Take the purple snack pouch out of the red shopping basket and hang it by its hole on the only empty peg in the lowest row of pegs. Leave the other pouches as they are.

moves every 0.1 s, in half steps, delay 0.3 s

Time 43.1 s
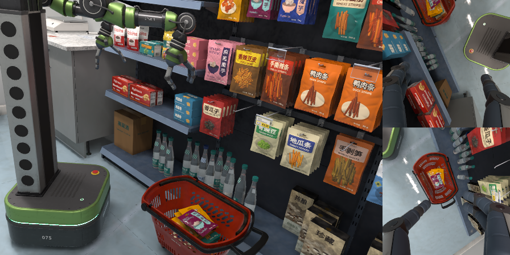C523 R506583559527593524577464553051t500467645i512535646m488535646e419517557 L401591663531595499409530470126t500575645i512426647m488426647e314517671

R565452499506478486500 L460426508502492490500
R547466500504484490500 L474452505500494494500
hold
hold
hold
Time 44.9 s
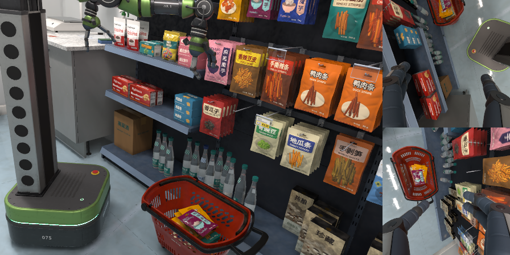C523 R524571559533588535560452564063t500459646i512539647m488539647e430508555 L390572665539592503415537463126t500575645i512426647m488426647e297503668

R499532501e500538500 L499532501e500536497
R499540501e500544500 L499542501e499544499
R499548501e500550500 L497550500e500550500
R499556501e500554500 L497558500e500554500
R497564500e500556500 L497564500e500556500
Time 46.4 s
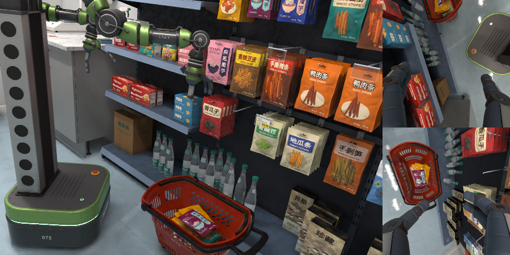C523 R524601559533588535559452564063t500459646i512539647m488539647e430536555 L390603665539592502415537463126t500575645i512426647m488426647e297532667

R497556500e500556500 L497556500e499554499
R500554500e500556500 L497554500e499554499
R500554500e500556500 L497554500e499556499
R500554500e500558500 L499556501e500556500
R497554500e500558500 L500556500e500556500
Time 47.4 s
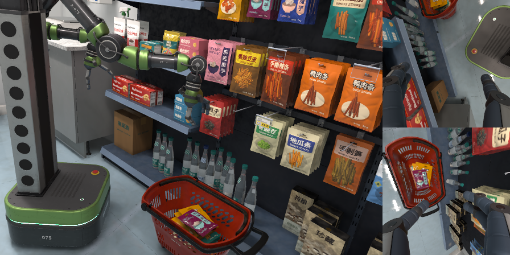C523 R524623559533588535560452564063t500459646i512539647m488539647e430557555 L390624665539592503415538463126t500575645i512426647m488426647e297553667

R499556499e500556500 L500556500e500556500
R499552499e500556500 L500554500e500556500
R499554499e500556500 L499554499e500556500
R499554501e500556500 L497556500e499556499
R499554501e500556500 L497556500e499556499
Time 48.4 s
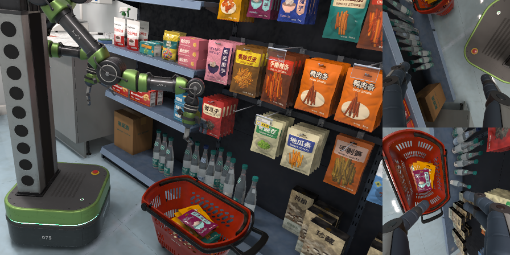C523 R524646559533588535560452564063t500459646i512539647m488539647e430580555 L390648665539592502415537463126t500575645i512426647m488426647e297576667

R499554501e500556500 L497556500e499556499
R499552501e500556500 L499554501e499556499
R499554501e500556500 L499556501e500556497
R497552500e500556500 L500554500e500556500
R499550499e499556499 L500550500e500554500
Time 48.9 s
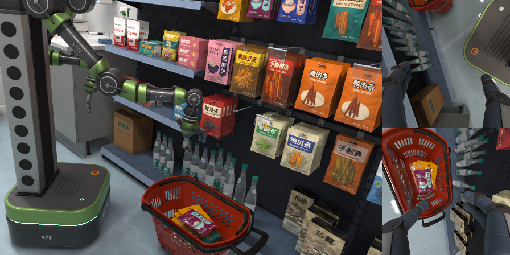C523 R524658559533588535560452564063t500459646i512539647m488539647e430591555 L390659665539592502415537463126t500575645i512426647m488426647e297587667

R499542499e499556499 L500544500e499552501
R500534500e499548499 L499534499e497546500
R499526501e500536500 L497526500e499534499
R499516501e500522500 L497518500e499520499
hold
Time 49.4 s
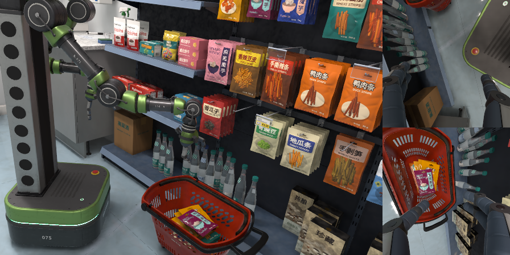C523 R524669559533588535560452564063t500459646i512539647m488539647e430605555 L390670665539592502415538463126t500575645i512426647m488426647e297601667

hold
hold
hold
R500502500 L500502500
R500506500 L500506500
R500512500e500514500 L500514500e500512500
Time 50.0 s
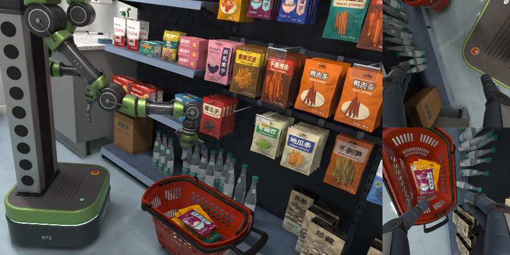C523 R524671559533588535560452564063t500459646i512539647m488539647e430608555 L390672665539592502415537463126t500575645i512426647m488426647e297603667

R497522500e497526500 L499524501e499524499
R497532500e497540500 L497534500e499536499
R497542500e499548499 L499542499e499544499
R500552500e500552500 L499552499e500552500
R500562500e500554500 L500562500e501556499
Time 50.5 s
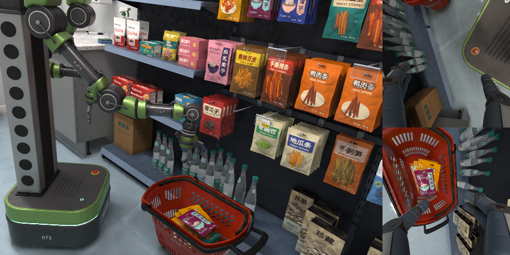C523 R524673559533588535560452564063t500459646i512539647m488539647e430609555 L390675665539592503415538463126t500575645i512426647m488426647e297605667

R500564500e500554500 L500566500e501556499
R500562500e500554500 L500564500e501556499
R500558500e500556500 L500560500e500554500
R499556501e500556500 L500556500e499554499
R497554500e500556500 L499556501e499554499
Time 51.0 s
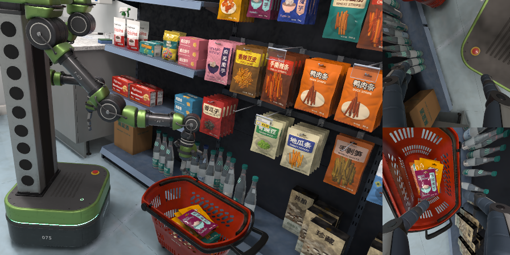C523 R524685559533588535560452564063t500459646i512539647m488539647e430619555 L390686665539592502415537463126t500575645i512426647m488426647e297615667

R497552500e499556499 L499552501e499554499
R499552499e499556499 L497554500e499554499
R500554500e500556500 L499556499e500556500
R500554500e500556500 L499556499e500556500
R499556501e500556500 L500556500e500556500
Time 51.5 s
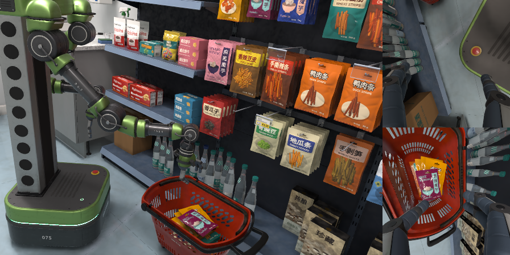C523 R524698559533588535560452564063t500459646i512539647m488539647e430633555 L390699665539592503415538463126t500575645i512426647m488426647e297629667

R499554501e500556500 L500554500e500554500
R499552501e499556499 L500552500e500554500
R500554500e500556500 L500554500e500554500
R500552500e499556499 L500552500e499554499
R499554499e499556499 L500556500e499554499
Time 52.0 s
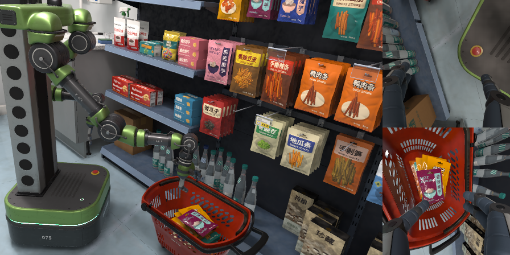C523 R524710559533588535560452564063t500459646i512539647m488539647e430644555 L390711665539592502415537463126t500575645i512426647m488426647e297640667

R499554499e499556499 L500556500e499554499
R499552499e499556499 L500554500e499554499
R500554500e500556500 L500556500e499554499
R499552501e500556500 L499554499e499554499
R499552501e500556500 L497554500e499554499
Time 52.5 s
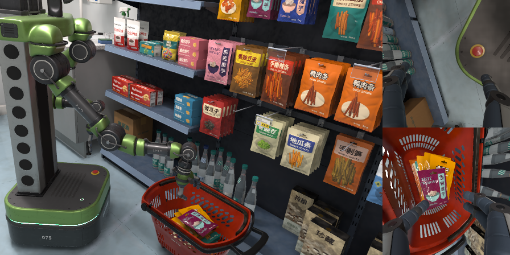C523 R524720559533588535559452564063t500459646i512539647m488539647e430654555 L390721665539592502415538463126t500575645i512426647m488426647e297649667

R499554501e500556500 L497554500e499554499
R500554500e500556500 L500554500e500554500
R500554500e500556500 L500554500e500554500
R500552500e500556500 L500554500e500554500
R500550500e499556499 L500552500e499554499
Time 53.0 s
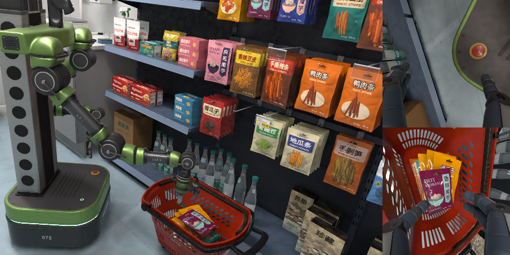C523 R524731559532588535560452564063t500459646i512539647m488539647e430665555 L389732665539592502415537463126t500575645i512426647m488426647e297661667

R500546500e497556500 L500546500e499554499
R500538500e497552500 L500538500e497548500
R500526500e497540500 L500528500e497536500
R500514500
hold
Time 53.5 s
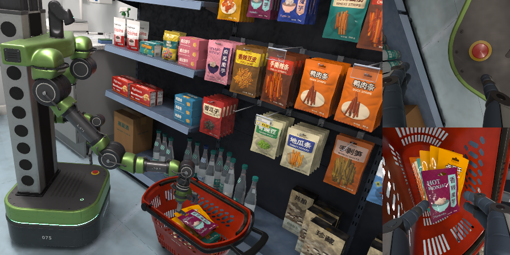C523 R524742559533588535560452564063t500459646i512539647m488539647e430676555 L390743665539592502415538463126t500575645i512426647m488426647e297672667

hold
hold
hold
R500512497
R503528497501500499500
R504546496
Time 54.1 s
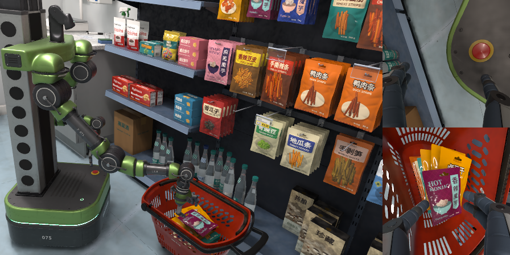C523 R524744559532588535560452564063t500459646i512539647m488539647e430681555 L390745665539592503415537463126t500575645i512426647m488426647e297677668

R506556494
R506558494
R504556496
R501550499
R500542500
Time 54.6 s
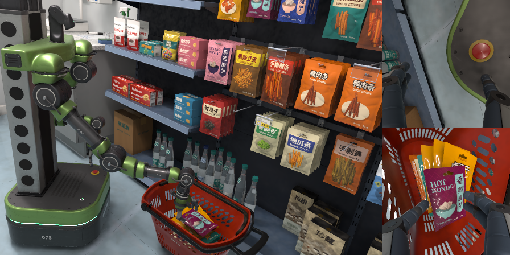C523 R525752558533587536559451564063t500459646i512539647m488539647e432680555 L390746665539592503415537463126t500575645i512426647m488426647e297677668

R504532504
R510522510
R515512516
R515504519
R515496519
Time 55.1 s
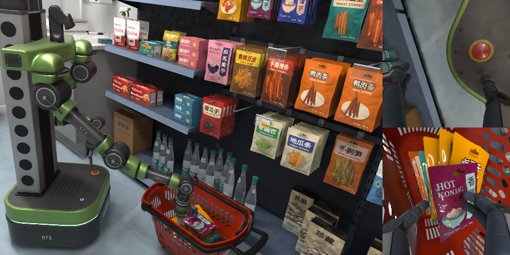C523 R526761558533587536559451564063t500459646i512539647m488539647e436675554 L390746665539592503415537463126t500575645i512426647m488426647e297677668

R512490516
R508490512
hold
hold
hold
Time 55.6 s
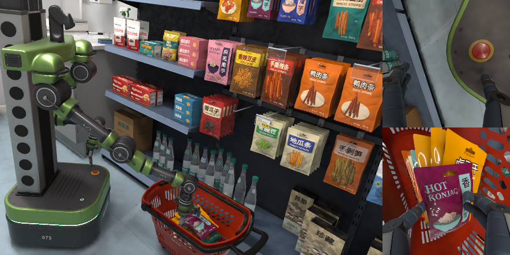C523 R529762561533587536559451564063t500459646i512539647m488539647e443668556 L390746665539592503415537463126t500575645i512426647m488426647e297677668

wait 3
R500498500
hold
hold
R500498500
hold
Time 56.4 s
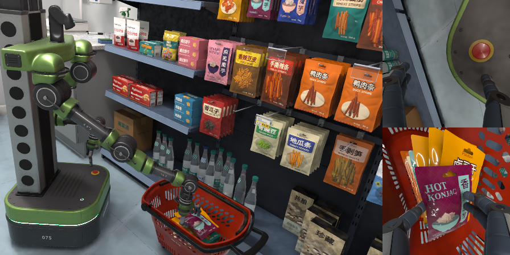C523 R529762562533587536559451564063t500459646i512539647m488539647e444667556 L390746665539592503415537463126t500575645i512426647m488426647e297677668

hold
hold
Rt500505500i500495500m500495500
hold
Rt500505500i500495500m500495500
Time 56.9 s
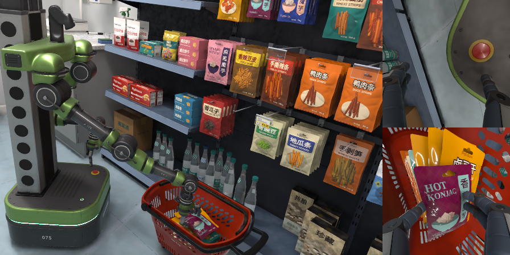C523 R529762562533587536559451564063t500459646i512539647m488539647e444666556 L390746665539592503415537463126t500575645i512426647m488426647e297677668

Rt500505500i500495500m500495500
Rt500505500i500495500m500495500
Rt500505500i500495500m500495500
Rt500505500i500495500m500495500
Rt500505500i500495500m500495500
Rt500505500i500495500m500495500
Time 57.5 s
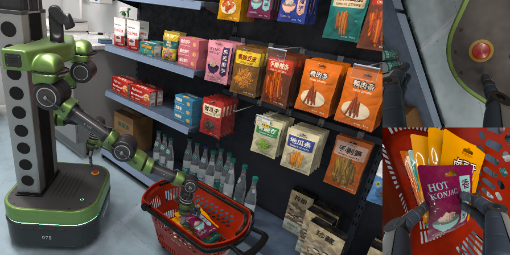C523 R529762562533587536559451564049t500466646i512532647m488532647e444666556 L390746665539592503415537463126t500575645i512426647m488426647e297677668

Rt500505500i500495500m500495500
Rt500506500i500495500m500495500
Rt500506500i500495500m500495500
Rt500506500i500495500m500495500
Rt500506500i500495500m500495500
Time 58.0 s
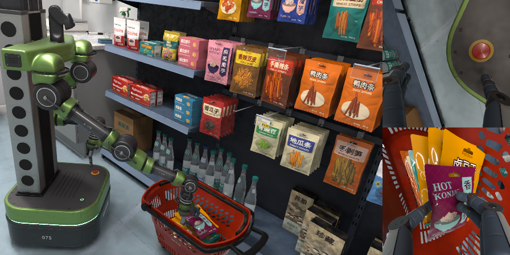C523 R529762562533587536559451564036t500473646i512525647m488525647e444666556 L390746665539592503415537463126t500575645i512426647m488426647e297677668

Rt500506500i500495500m500495500
Rt500506500i500495500m500494500
Rt500506500i500494500m500494500
Rt500506500i500494500m500494500
Rt500506500i500494500m500494500
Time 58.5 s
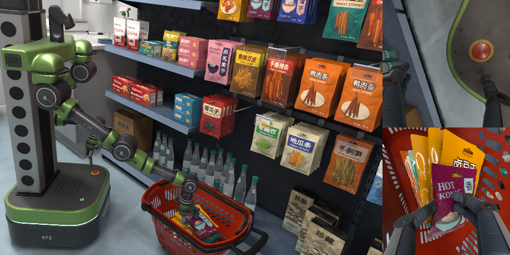C523 R529762562533587536559451564019t500482646i512518647m488518647e444666556 L390746665539592503415537463126t500575645i512426647m488426647e297677668

Rt500507499i500494499m500493499
Rt500507499i500494499m500493499
Rt500507499i500494499m500493499
Rt500506499i500494499m500493499
Rt500507499i500494500m500492499
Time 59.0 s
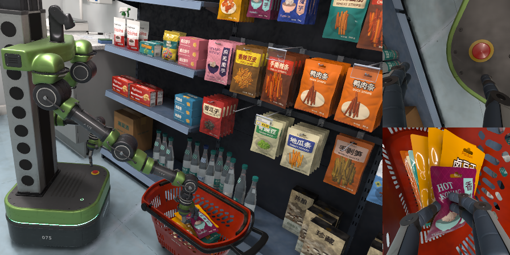C523 R529762562533587536559451564005t500489646i512511647m488512647e444666556 L390746665539592503415537463126t500575645i512426647m488426647e297677668

Rt500501499i500494499
Rt500501499i500493499m500491498
Rt500504499i500497499m500495498
Rt500509497i500495498m500494497
Rt500511496i500495497m500493496
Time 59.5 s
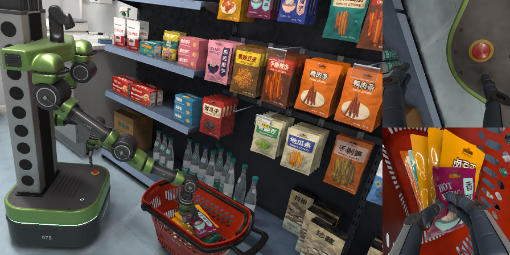C523 R529762562533587536559451564000t500491647i512507648m488508648e444666556 L390746665539592503415537463126t500575645i512426647m488426647e297677668

Ri500494497
hold
hold
hold
Rm500493497
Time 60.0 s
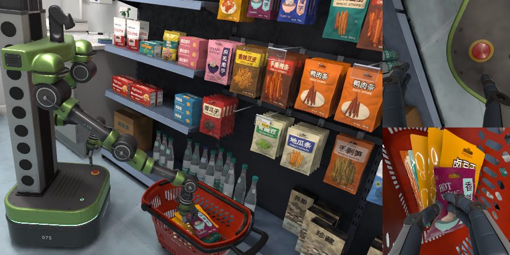C523 R529762562533587536559451564000t500492647i512506647m488507648e444666556 L390746665539592503415537463126t500575645i512426647m488426647e297677668

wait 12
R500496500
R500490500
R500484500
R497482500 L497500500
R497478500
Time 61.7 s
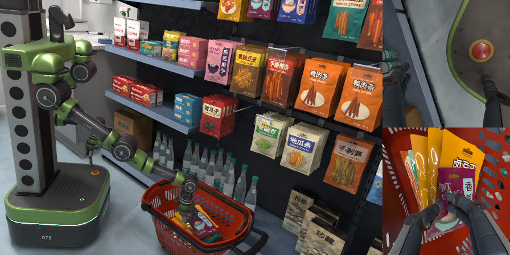C523 R529761562533587536559451564000t500492647i512506647m488507648e444666556 L390746665539592503415537463126t500575645i512426647m488426647e297677668

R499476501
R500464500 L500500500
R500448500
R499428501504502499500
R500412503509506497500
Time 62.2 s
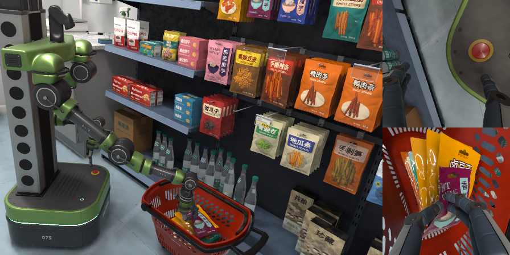C523 R529757562533587536559451564000t500492647i512506647m488507647e440671556 L389746665539592503415537463126t500575645i512426647m488426647e297677668

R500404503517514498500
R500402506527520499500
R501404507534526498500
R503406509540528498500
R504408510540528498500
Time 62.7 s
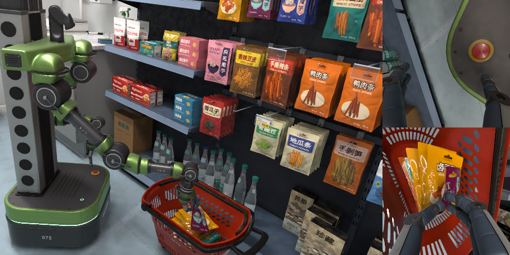C523 R530742562536585539562447558000t500492647i512507647m488507647e435676556 L390746665539592503415537463126t500575645i512426647m488426647e297677668

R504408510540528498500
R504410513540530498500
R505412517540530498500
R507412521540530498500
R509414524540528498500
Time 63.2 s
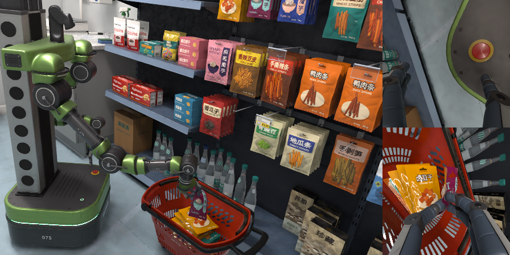C523 R531723565546572552570435529000t500492647i512507647m488507647e432679552 L390746665539592503415537463126t500575645i512426647m488426647e297677668

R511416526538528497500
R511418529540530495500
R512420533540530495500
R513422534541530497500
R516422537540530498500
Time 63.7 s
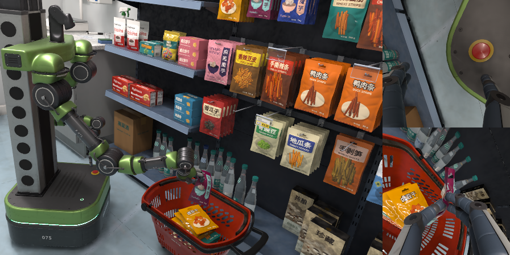C523 R533705569559556558571430495000t500492647i512507647m488507647e430681549 L390746665539592503415537463126t500575645i512426647m488426647e297677668

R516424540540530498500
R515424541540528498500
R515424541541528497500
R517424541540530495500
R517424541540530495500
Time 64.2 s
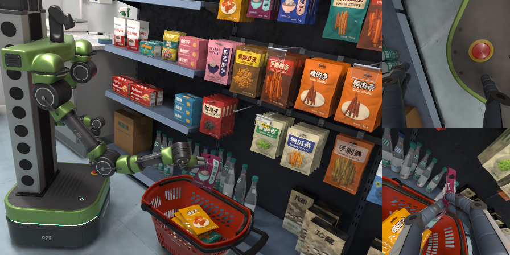C523 R537688578574537556564436458000t500492647i512507647m488507648e426684550 L390746665539592503415537463126t500575645i512426647m488426647e297677668

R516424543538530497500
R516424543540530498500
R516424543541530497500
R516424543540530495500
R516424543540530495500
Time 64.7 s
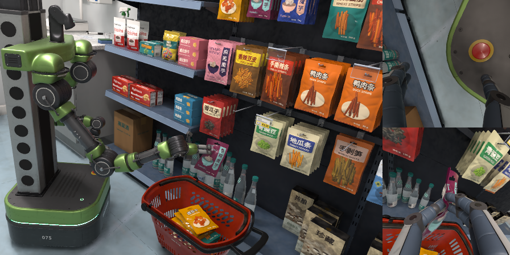C523 R541672586586521547551451429000t500492647i512507647m488507648e424686554 L390746665539592503415537463126t500575645i512426647m488426647e297677668

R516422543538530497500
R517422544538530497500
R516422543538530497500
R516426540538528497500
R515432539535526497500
